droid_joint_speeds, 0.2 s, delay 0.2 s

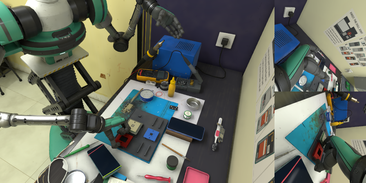R joints 56 46 -64 96 86 -42 -85, 547 -74 22, 56 15 -82, -25 97 0, 34, tips 15 13 110, 15 81 111, 7 43 74, -10 41 66, -21 39 59. L joints 11 27 36 143 51 -87 98, 458 315 329, 67 -70 -25, -60 -71 36, 96, tips 15 12 123, 21 -106 124, 4 -106 125, -13 -107 122, -28 -104 102. Torso joints 215. Camera 881 -373 660, -50 56 -66, 75 67 0

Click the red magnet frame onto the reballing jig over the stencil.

[0.00, 0.00, 0.00, 0.00, 0.00, 0.00, 0.00, 0.84, -0.002, 0.000, 0.003, -0.001, 0.003, 0.002, 0.000, 0.000, 0.000, 0.000, 0.000, 0.000, 0.000, 0.000, 0.000, 0.00, 0.00, 0.00, 0.00, 0.00, 0.00, 0.00, 0.00, 0.000, 0.000, 0.000, 0.000, 0.000, 0.000, 0.000, 0.000, 0.000, 0.000, 0.000, 0.000, 0.000, 0.000, 0.000, 0.000]
